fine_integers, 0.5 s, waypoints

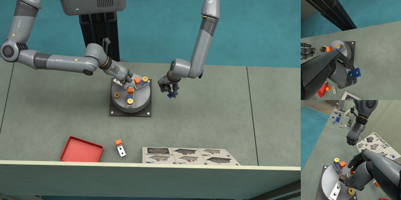R 375 91 232, -16 13 -98, 63 78 0, 33, tips 17 22 123, 26 72 124, 6 72 124, -13 40 67. L 484 307 202, 49 15 -86, 68 56 48, 10, tips 16 -27 124, 25 -63 125, 6 -45 63, -14 -43 56. Camera 1108 42 1641, -38 10 -92, 15 99 5
37513,9125,23210,-9799,-27718,-1018,3286,1663,2242,12316,2580,7187,12435,560,7170,12443,-1310,4016,6676,48382,30714,20235,12182,24162,5175,1008,1622,-2735,12366,2496,-6310,12506,560,-4474,6332,-1353,-4250,5621

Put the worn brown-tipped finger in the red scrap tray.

37226,9786,16944,-9917,-27665,-998,3311,1654,2222,12317,2537,7197,12432,560,7167,12426,-1311,4015,6686,48377,30720,20245,12183,24163,5173,0,1950,-4237,11970,2396,-4865,12007,560,-4476,6323,-1352,-4253,5613
